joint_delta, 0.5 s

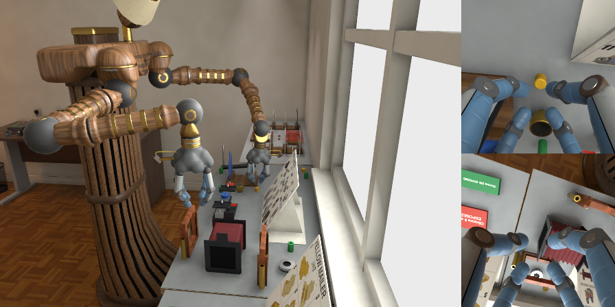R joints 99 84 -86 120 87 -96 -42, 457 -581 320, 0 0 -100, 46 89 0, 44, tips 0 -32 179, 32 0 179, 0 32 179, -32 0 179. L joints 32 88 -120 102 85 -65 -149, 606 136 79, -8 6 -100, 76 -64 -10, 37, tips 0 29 179, 28 0 179, 0 -28 179, -28 0 179. Torso joints 404. Base. Camera 728 -1551 835, -14 93 -34, 99 14 -2

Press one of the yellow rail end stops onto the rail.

R500500500500500500500499t500500500i501500500m500500500r499500500 L490461479467465518489501t500500500i500500500m500500500r500500500 B500500500
